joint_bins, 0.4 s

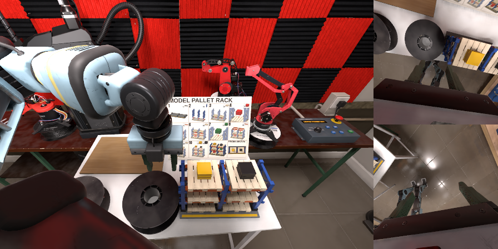R joints 111 87 -66 127 -77 107 -138, 338 -409 313, 0 -1 -100, 0 -100 1, 110. L joints 136 52 -101 134 104 -86 108, 350 199 270, 0 1 -100, 46 -89 -1, 52. Torso joints 431. Base. Head 27 40. Camera 177 38 601, 68 35 -64, 45 -89 0

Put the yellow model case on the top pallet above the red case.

done
